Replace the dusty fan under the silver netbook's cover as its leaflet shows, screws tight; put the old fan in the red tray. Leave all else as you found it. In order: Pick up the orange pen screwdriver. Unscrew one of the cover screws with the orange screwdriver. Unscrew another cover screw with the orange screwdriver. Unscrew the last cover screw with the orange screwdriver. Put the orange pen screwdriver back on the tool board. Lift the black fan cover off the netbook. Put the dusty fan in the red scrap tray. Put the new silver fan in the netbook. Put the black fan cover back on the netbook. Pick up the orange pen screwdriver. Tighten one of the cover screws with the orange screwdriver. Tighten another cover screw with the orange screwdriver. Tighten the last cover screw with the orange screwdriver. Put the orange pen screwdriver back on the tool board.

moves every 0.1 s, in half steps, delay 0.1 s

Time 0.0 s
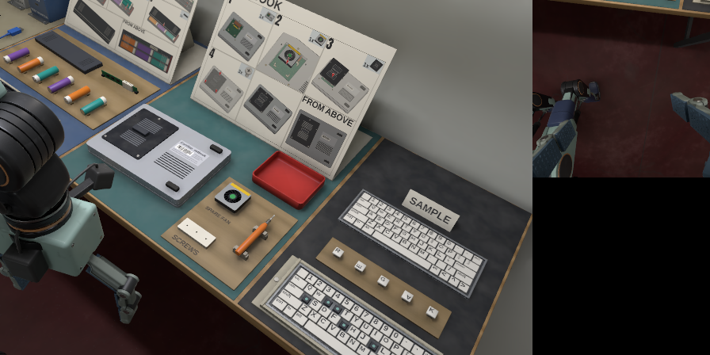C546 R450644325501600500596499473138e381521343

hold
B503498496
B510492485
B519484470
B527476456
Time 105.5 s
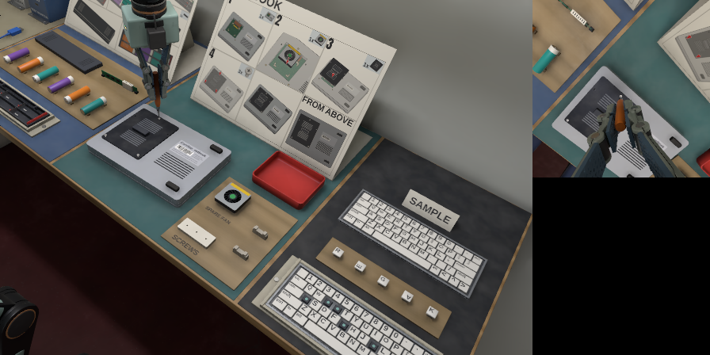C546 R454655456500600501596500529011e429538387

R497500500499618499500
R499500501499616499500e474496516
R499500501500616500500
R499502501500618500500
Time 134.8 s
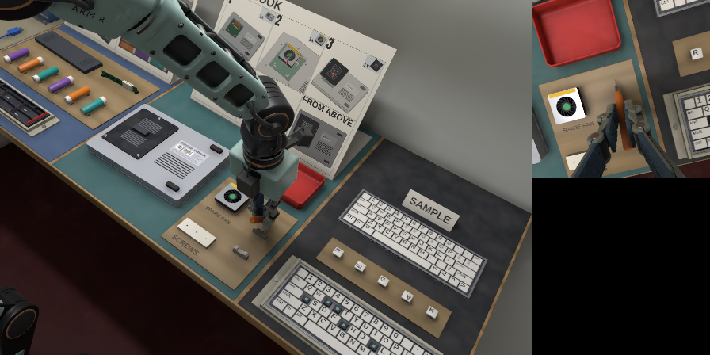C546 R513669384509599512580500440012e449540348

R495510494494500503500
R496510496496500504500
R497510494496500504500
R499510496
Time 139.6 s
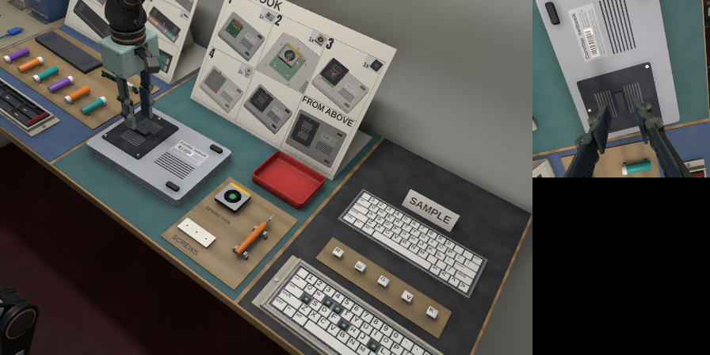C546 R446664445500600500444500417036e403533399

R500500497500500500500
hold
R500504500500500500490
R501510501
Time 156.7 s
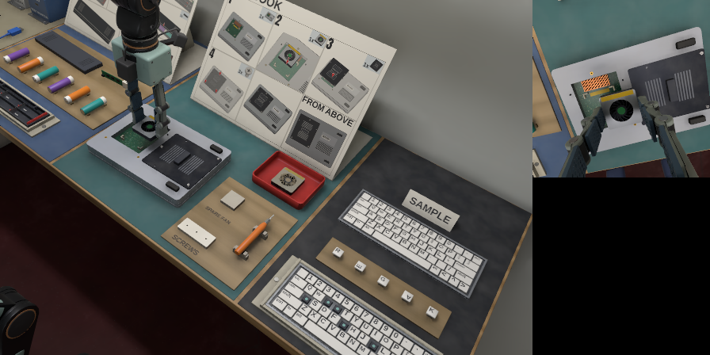C546 R451663440500600500582500443053e418531387

R472528520
R491526508
R500516500
hold
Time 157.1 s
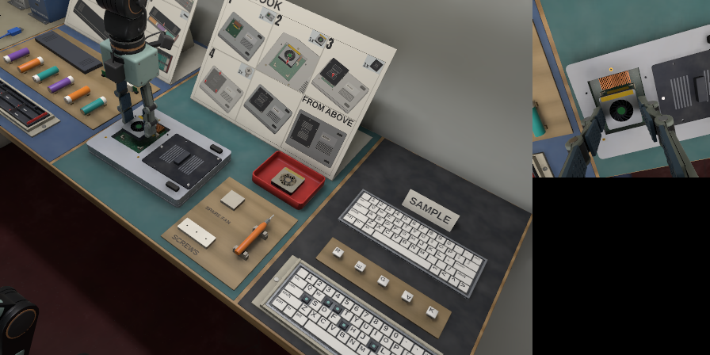C546 R445669444500600500583500444053e416534392

R500500500
hold
hold
hold
R500510500
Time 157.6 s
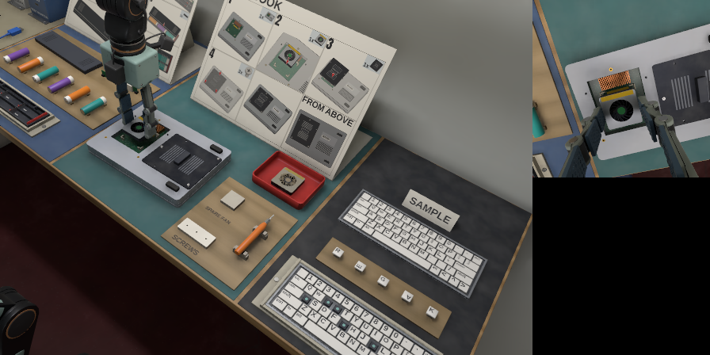C546 R445669444500600500583500444053e417534393

R500518500
R500520500
R500516500
R500514500
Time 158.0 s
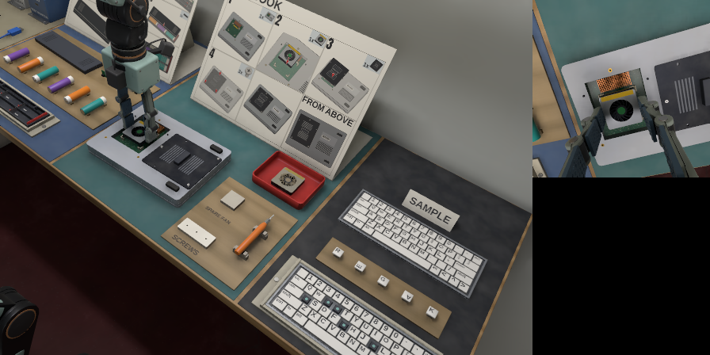C546 R445672444500600500583500444053e418536394

R501512501
R501508501
hold
hold
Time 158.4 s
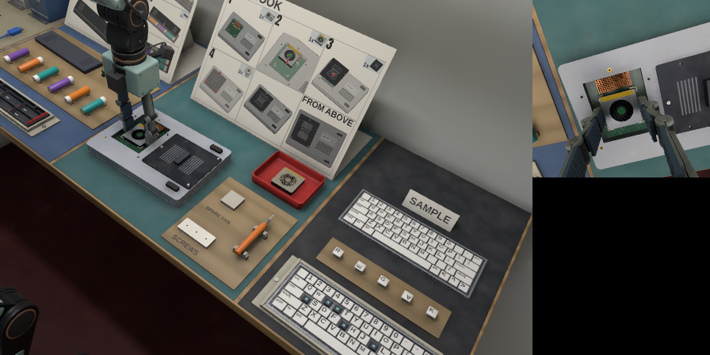C546 R445674444500600500583500444053e418537395

hold
hold
hold
hold
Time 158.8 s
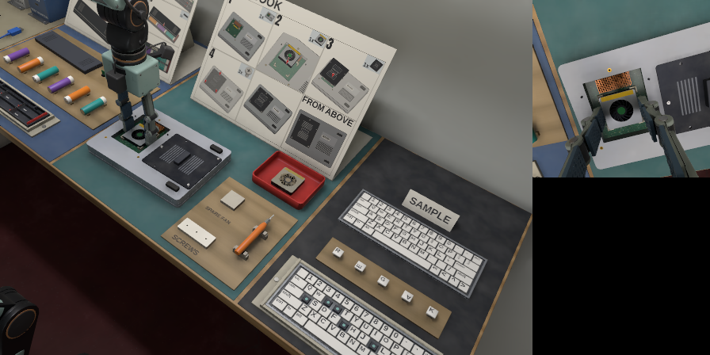C546 R445674444500600500583500444053e418537395

hold
R501506501500500500510
R501506501500500500503
R500502500
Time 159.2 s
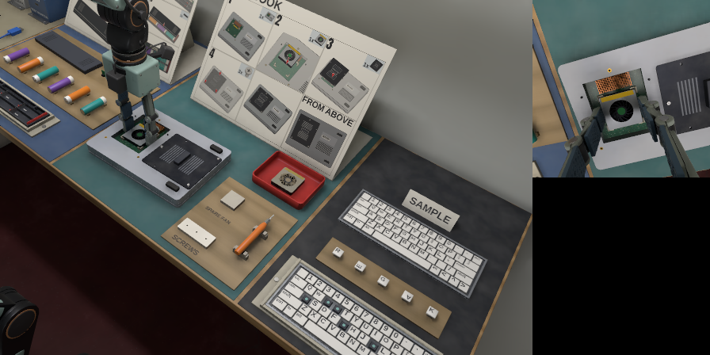C546 R445675444500600500583500444058e418537395

R500490500
R500480500
R500464500
R506452495
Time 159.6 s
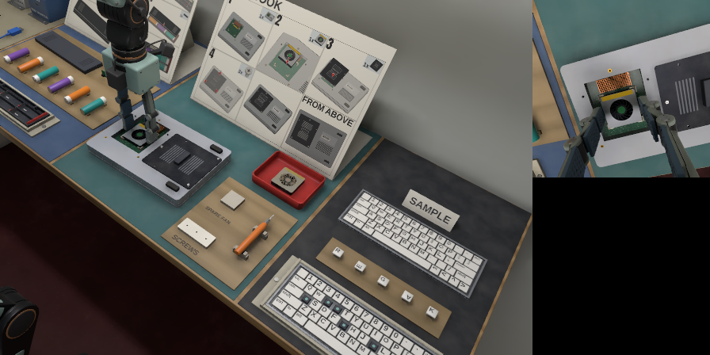C546 R446672444500600500583500444056e418536394

R531456477
R558468457500500500480
R577480445
R582490441
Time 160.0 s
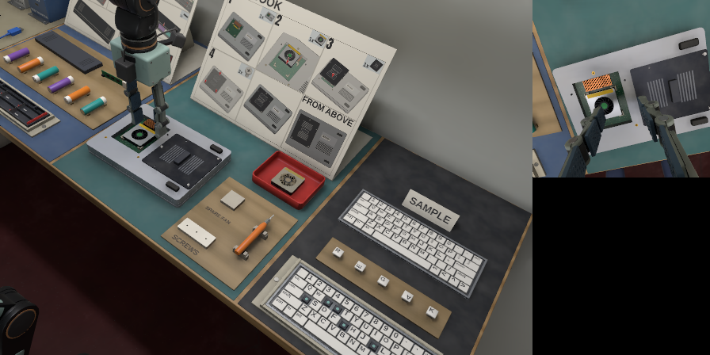C546 R454663438500600500583500444049e418531388

R577496445e541504465
R566500453e536506472
R544510471
R518520487
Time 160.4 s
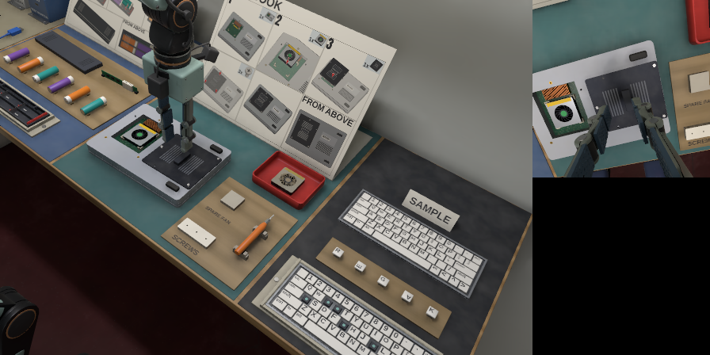C546 R470662426500600500583500444036e426531380

R504516496
hold
R500500500
hold
R500502500500500500490
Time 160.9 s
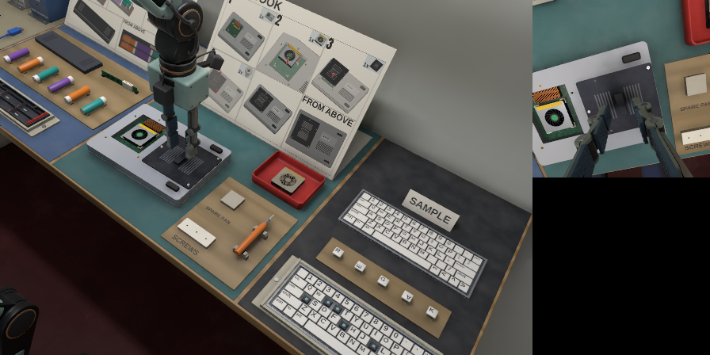C546 R471665426500600500583500444036e429533380

R500506500
R500512500
R500522500
R500530500
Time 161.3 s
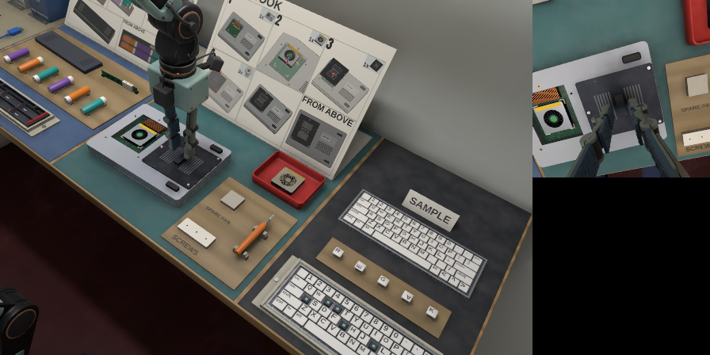C546 R471666426500600500583500444026e429533381

R500526500
R500516500500500500481
R500508500
hold
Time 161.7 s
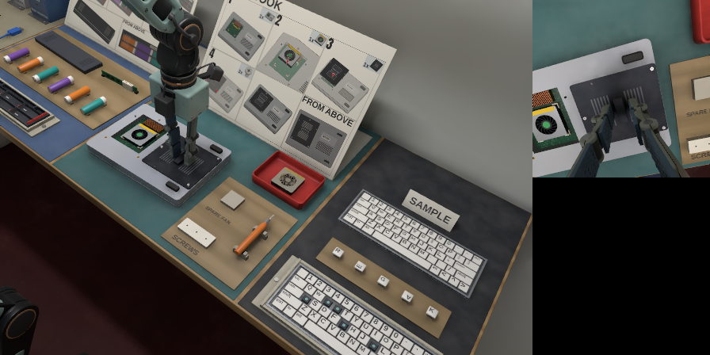C546 R471671425500600500583500444025e431536383

hold
hold
hold
R499498501
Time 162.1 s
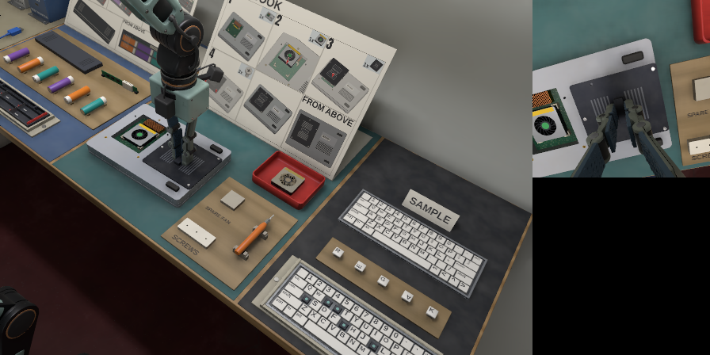C546 R471672425500600500583500444013e431536383

R499488501
R499478501500504500500
R490470507499520501500
R478470515499538501500
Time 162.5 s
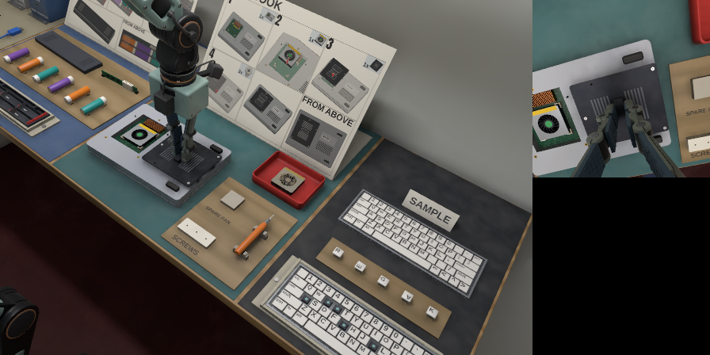C546 R471669426500600500582500443013e430535382

R466480526499556499500
R459496530499568499500
R459500532500574500500
R461500531500574500500
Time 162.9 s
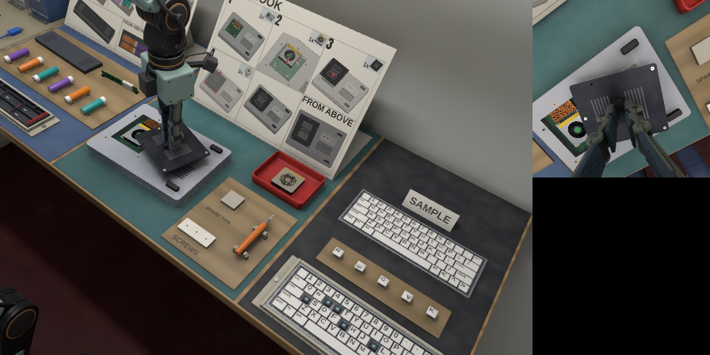C546 R464665431500600500553500415013e422532386

R461500531500574500500
R458500534500574500500
R459500532499572499500
R459500530499572499500
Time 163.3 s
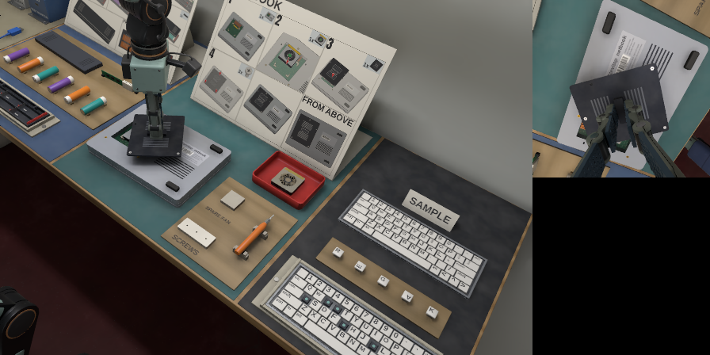C546 R457665437500600500506500400013e414532393

R462502530500570500500
R466506526500560500500
R478516518500538500500
R490520507500516500500
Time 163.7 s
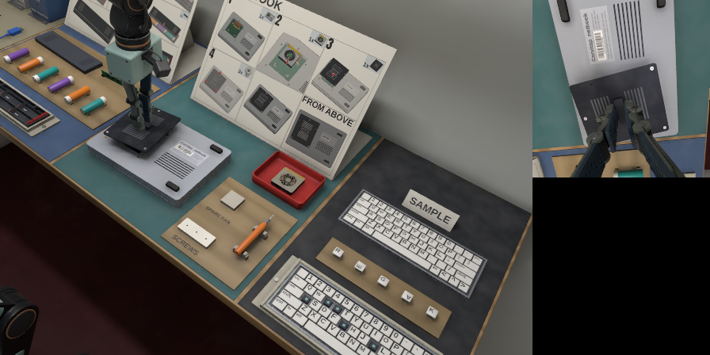C546 R447666444500600500450499413013e405534399

R499514501
hold
hold
hold
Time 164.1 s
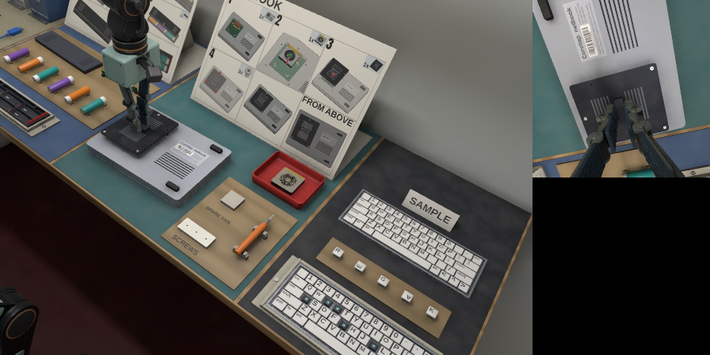C546 R446669445500600500444499417013e405535401

R501506499
R501512499501502499500
R500512500
R500508500
R500508500
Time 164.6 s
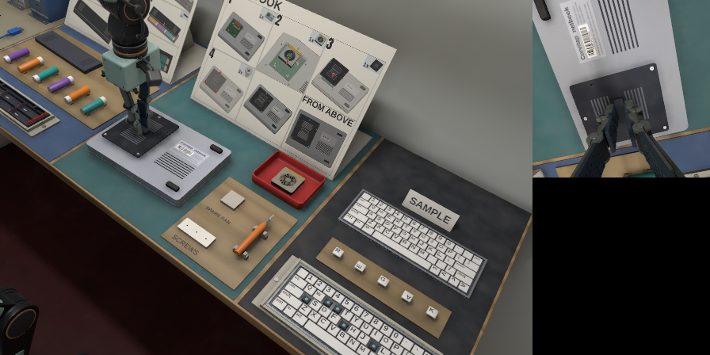C546 R446671445500600500443500418013e405536402

R500506500
R500504500
hold
hold
R500502500499500499513
